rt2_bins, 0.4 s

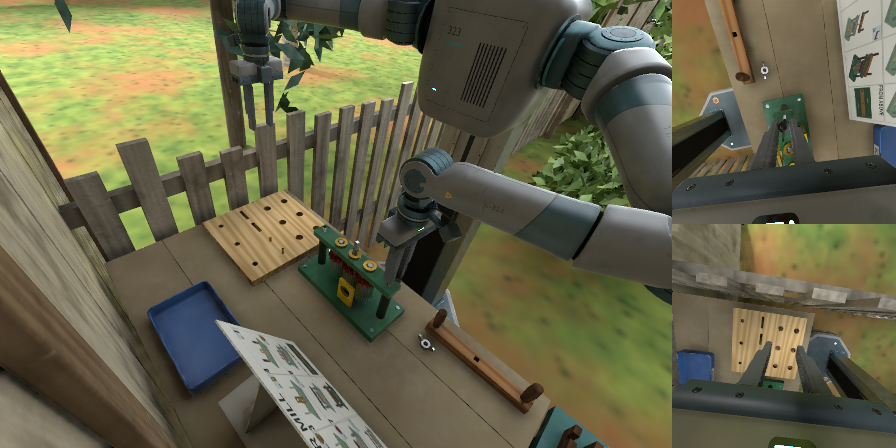R 450 -400 295, 0 0 -100, -100 0 0, 45. L 470 150 163, 0 0 -100, 100 -6 0, 20. Base. Camera 896 358 683, -55 -52 -66, -73 67 9

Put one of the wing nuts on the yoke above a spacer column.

0 128 128 128 128 128 128 166 129 128 125 128 128 128 255 128 128 128
